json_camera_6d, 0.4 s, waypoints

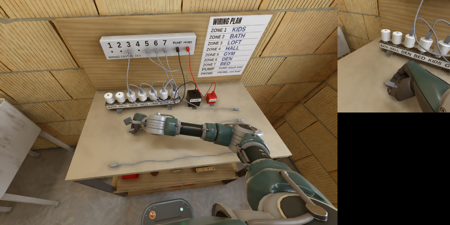R -183 84 654, -52 62 59, -24 -77 60, 5, tips 16 31 124, 16 58 126, 6 44 74, -10 40 66, -21 39 59. Base. Head -9 52. Camera 583, 0 -61 -79
{"arm": {"position": [-0.183, 0.084, 0.654], "rotation": [-0.821, -0.169, -0.545, -0.238, -0.767, 0.595], "gripper": 0.005, "thumb": [0.016, 0.031, 0.124], "index": [0.016, 0.058, 0.126], "middle": [0.006, 0.044, 0.074], "ring": [-0.010, 0.040, 0.066], "little": [-0.021, 0.039, 0.059]}, "base": [0.000, 0.000, 0.000], "head": [-0.152, 0.910]}

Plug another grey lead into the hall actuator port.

{"arm": {"position": [-0.183, 0.085, 0.655], "rotation": [-0.823, -0.164, -0.544, -0.237, -0.770, 0.592], "gripper": 0.000, "thumb": [0.016, 0.043, 0.121], "index": [0.019, 0.044, 0.121], "middle": [0.006, 0.044, 0.072], "ring": [-0.010, 0.040, 0.064], "little": [-0.021, 0.039, 0.058]}, "base": [0.000, 0.000, 0.000], "head": [-0.153, 0.909]}
